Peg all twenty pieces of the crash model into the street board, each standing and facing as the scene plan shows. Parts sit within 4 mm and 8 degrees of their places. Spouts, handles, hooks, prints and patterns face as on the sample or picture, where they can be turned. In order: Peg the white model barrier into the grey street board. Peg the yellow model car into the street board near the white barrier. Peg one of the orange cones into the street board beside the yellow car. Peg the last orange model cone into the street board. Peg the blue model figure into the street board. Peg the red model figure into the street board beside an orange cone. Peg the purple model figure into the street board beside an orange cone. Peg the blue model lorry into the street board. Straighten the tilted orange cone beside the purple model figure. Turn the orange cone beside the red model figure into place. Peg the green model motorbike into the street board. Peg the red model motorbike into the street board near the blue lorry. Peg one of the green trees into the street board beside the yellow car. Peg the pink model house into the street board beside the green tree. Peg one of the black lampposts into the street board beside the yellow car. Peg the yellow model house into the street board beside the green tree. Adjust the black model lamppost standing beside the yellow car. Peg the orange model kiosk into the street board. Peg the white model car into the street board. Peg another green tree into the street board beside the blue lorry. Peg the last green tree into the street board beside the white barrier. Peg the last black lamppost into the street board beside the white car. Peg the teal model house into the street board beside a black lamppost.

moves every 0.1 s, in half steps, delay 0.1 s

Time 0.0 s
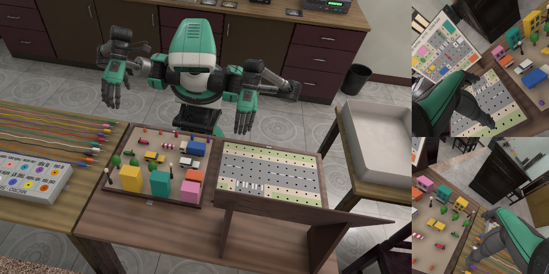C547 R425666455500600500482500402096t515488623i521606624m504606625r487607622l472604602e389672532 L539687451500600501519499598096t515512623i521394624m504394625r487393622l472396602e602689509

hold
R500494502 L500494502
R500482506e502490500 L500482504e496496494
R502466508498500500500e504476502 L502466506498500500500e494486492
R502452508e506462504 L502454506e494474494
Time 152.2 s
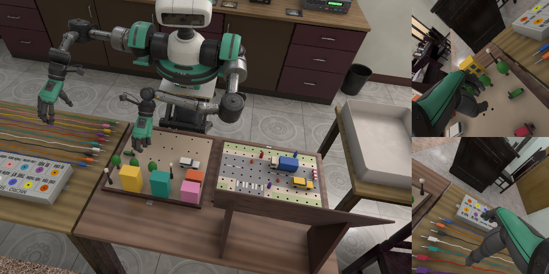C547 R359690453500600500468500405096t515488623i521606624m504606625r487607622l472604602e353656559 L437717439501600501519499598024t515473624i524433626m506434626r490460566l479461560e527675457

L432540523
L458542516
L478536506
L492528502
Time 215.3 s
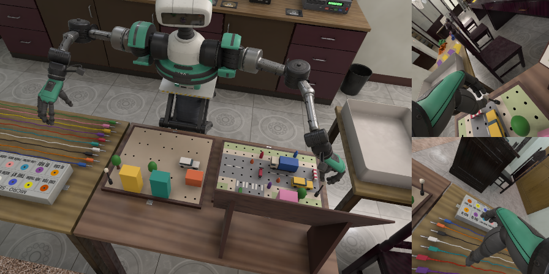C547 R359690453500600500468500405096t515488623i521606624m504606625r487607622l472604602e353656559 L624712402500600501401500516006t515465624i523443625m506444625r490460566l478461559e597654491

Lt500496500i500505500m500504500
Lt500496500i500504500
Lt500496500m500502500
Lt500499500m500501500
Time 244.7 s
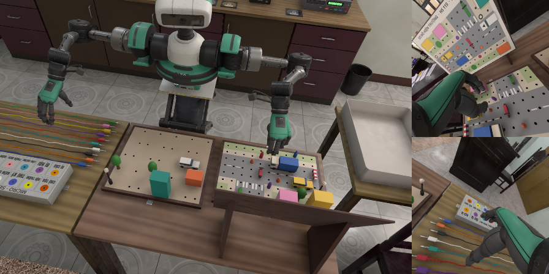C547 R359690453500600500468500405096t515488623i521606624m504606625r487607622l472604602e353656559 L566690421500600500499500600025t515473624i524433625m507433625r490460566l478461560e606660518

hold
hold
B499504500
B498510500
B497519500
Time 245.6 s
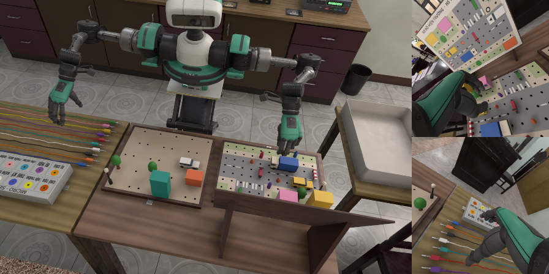C547 R372690453500600500468500405096t515488623i521606624m504606625r487607622l472604602e363656559 L579690421500600500499500600025t515473624i524433625m507433625r490460566l478461560e617660518

B493549500
B492554500
B492557500
B492559501
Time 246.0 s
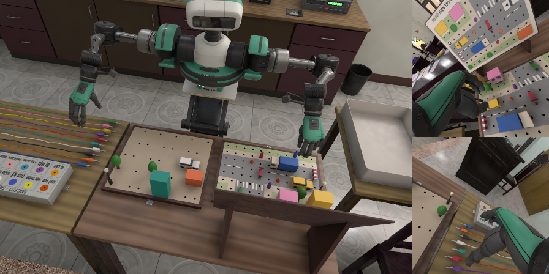C547 R392690453500600500468500405096t515488623i521606624m504606625r487607622l472604602e383656559 L599690420500600500499500600025t515473624i524433625m507433625r490460566l478461560e637660518

B492559501
B491558500
B491557500
B492555500
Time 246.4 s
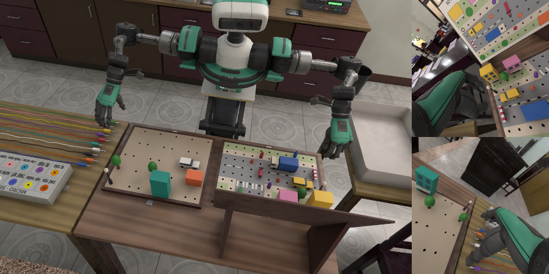C547 R414690452500600500468500405096t515488623i521606624m504606625r487607622l472604602e407656558 L621691420500600500499500600025t515473624i524433625m507433625r490460566l478461560e661660518

B493551500
B494546500
B494541500
B495535500
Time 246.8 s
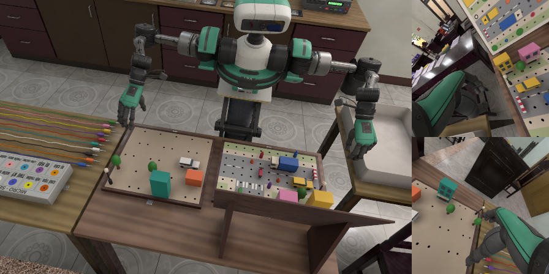C547 R438690452500600500468500405096t515488623i521606624m504606625r487607622l472604602e429656558 L645691420499600500499500600025t515473624i524433625m507433625r490460566l478461560e683660518

B496529500
B497521500
B498514500
hold
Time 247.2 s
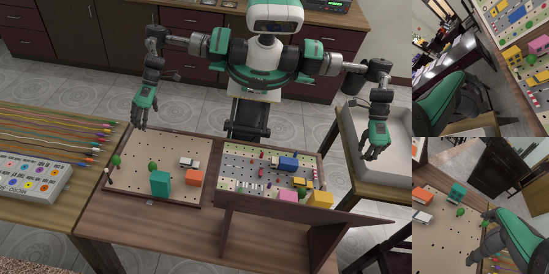C547 R449690452500600500468500405096t515488623i521606624m504606625r487607622l472604602e441656558 L656691420499600500499500600025t515473624i524433625m507433625r490460566l478461560e695660517

hold
hold
hold
hold
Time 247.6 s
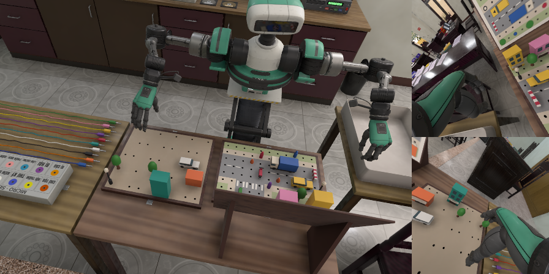C547 R449690452500600500468500405096t515488623i521606624m504606625r487607622l472604602e443656558 L656690420500600500499500600025t515473624i524433625m507433625r490460566l478461560e696660517

hold
hold
Ri501500500r500492501l500499501
Ri502500500m501500500r500462496l502480507
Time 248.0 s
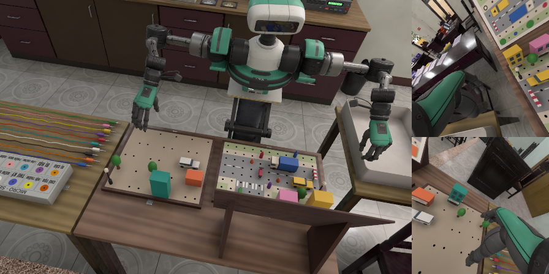C547 R450690452500600500468500405096t515488623i521606624m504606625r487607622l472604602e443656558 L657691420500600500499500600025t515473624i524433625m507433625r490460566l478461560e697660517

Rm502500500r502437471l505448499
Ri502500500m502500500r502445450l507437472
Rr502471450l505457453
Rr501494474l502484460
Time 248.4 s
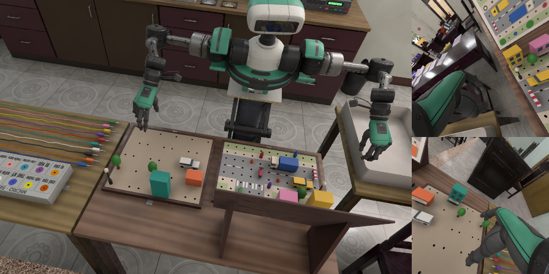C547 R450690452500600500468500405096t515488623i523605624m506606625r489541585l478544591e443656558 L657691420500600500499500600025t515473624i524433625m507433625r490460566l478461560e697660517

Rl500499483
Rr501500498l501500497
R502494498500502500500t500505501i500492501m500494500r500501496l501501497
R506484496500506500500t500511501m500489500
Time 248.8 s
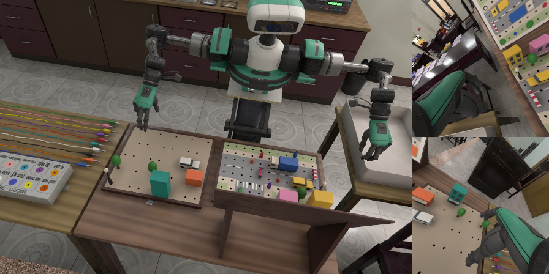C547 R450690452500600500468500405096t515488623i524605624m506606625r490540569l479538563e443656558 L657691420500600500499500600025t515473624i524433625m507433625r490460566l478461560e697660517

R514480488500512500500t500508501i500493501m500488500r500500498
R524486480500520500500t500506500i500495500m500495500l500500499
R536496470500528500500t500504501i500498500
R544506465500534500500t500513501i500493501m500495500r500500498l500500498
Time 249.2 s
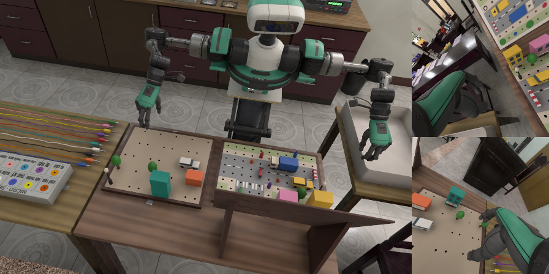C547 R453687449500600500458500409082t515498624i524595626m506595625r490540566l479539560e442657553 L657690420500600500499500600025t515473624i524433625m507433625r490460566l478461560e697660517

R548514461500538500500t500502500i499500500m500499500r500501500l500500499
R548520461500540500500t500508500i500496500m500495500r500500499l500500499
R548524461500540500500t500495499i500501499m500501500r500500501l500500501
R548524461500540500500
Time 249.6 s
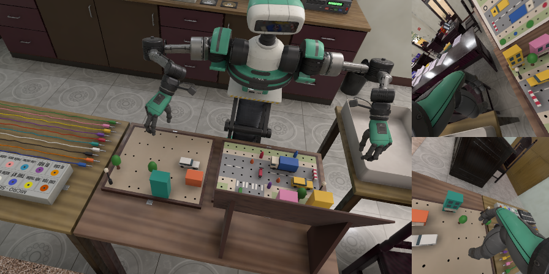C547 R463690441500600500435500424072t515505625i523592626m506592625r490540565l479539559e442661537 L657691420500600500499500600025t515473624i524433625m507433625r490460566l478461560e697660517

R548526461500540500500
R548526461500540500500i500501500
R548530461500540500500e537514410
R548530461500540500500
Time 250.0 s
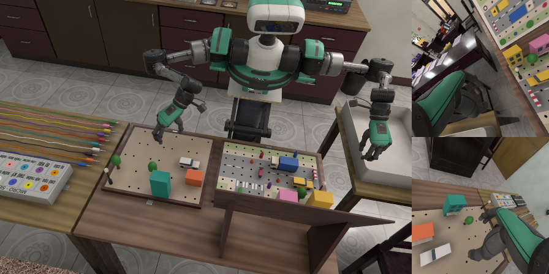C547 R473695433500600500416500445077t515501624i524593625m506593625r490540566l478539560e446666519 L657691420500600500499500600025t515473624i524433625m507433625r490460566l478461560e696660517

R548530461500540500500
R548530461500540500500e551508425
R548532461500540500500e553488429
R548532461500540500500e555474433
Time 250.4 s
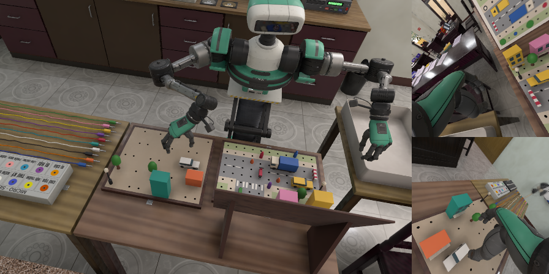C547 R482702424500600500404500471078t515501624i524593625m506593625r490540566l478539560e456669502 L657690420500600500499500600025t515473624i524433625m507433625r490460566l478461560e696660517

R548538461500540500500e559472437
R548540461500538500500e565480439
R544544463498536498500e565488447
R540546468500532498500e563492455
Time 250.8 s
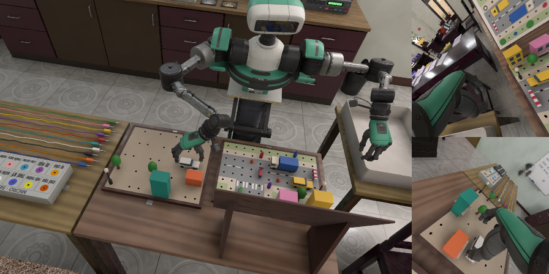C547 R492710416499600500400499499078t515501624i524593625m506593625r490540566l478539560e468664488 L657691420500600500499500600025t515473624i524433625m507433625r490460566l478461560e697660517

R528544476500524500500e550490469
R518542486500516500500e534494480
R508532494498508500500e518494488
R504522498e508494494
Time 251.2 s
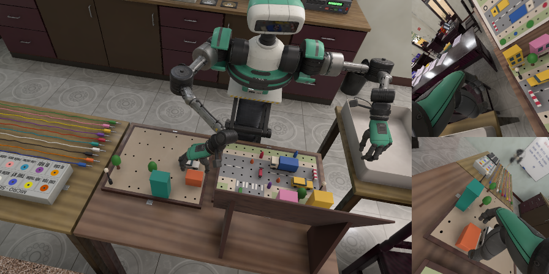C547 R497718412499600500401499514078t515501624i524593625m506593625r490540566l478539560e479662480 L657691420500600500499500600025t515473624i524433625m507433625r490460566l478461560e697660517

R500510500e502494498
hold
hold
hold
R500500500
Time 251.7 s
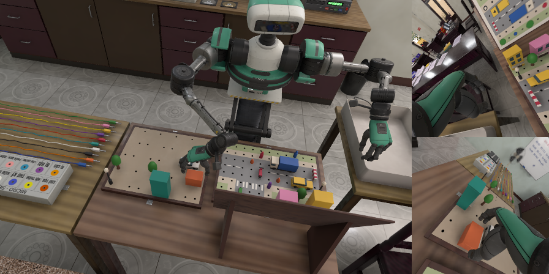C547 R498721412499600500401499515078t515501624i524593625m506593625r490540566l478539560e480661480 L657691420500600500499500600025t515473624i524433625m507433625r490460566l478461560e697660517

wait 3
R498506502
R496512502502502500500
R496526502
R498534500t500504500i500497500m500497500
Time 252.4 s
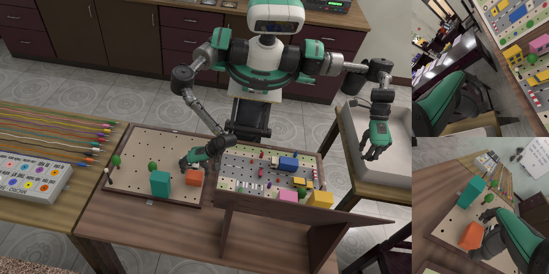C547 R497722412499600501401499516078t515501624i524593625m506593625r490540566l478539560e480662480 L657691420500600500499500600025t515473624i524433625m507433625r490460566l478461560e697660517

R498534500t500506500i500495500m500495500
R498524502t500506500i500495500
R500514502t500506500i500495500m500495500
Rt500505500i500495500m500495500
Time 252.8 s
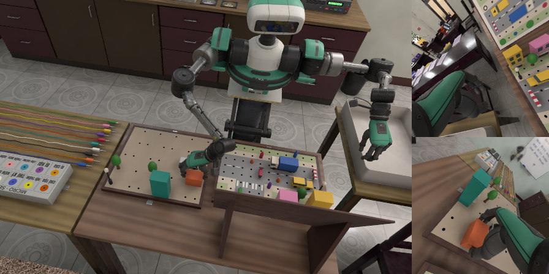C547 R497728412499600501401499516069t515505624i524589625m506589625r490540566l478539560e480665480 L657691420500600500499500600025t515473624i524433625m507433625r490460566l478461560e697660517

Rt500505500i500495500m500495500
Rt500503500i500498500m500499500
Rt500510500i500496500m500496499r500500498l501500498
Rt501517499i499493500m500493499r500500497
Rt501519499i499492500m500492499l501500497
R500498500t501519499i499490500m500491499r500500497l501500497
